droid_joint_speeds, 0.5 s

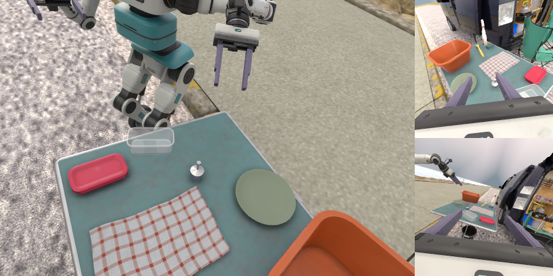R joints 10 24 1 134 -91 66 -38, 397 -48 287, 33 94 -7, 94 -32 12, 128. L joints 96 133 -73 132 -109 61 35, 316 612 306, 71 44 -56, 53 -85 0, 70. Torso joints 281. Camera 858 840 708, -60 -29 -74, -57 81 14

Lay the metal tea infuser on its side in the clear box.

[0.01, 0.00, 0.00, 0.00, 0.00, 0.01, 0.01, 0.00, -0.22, -0.77, -0.60, -0.06, -1.10, 0.41, 1.43, 0.60, -0.003]
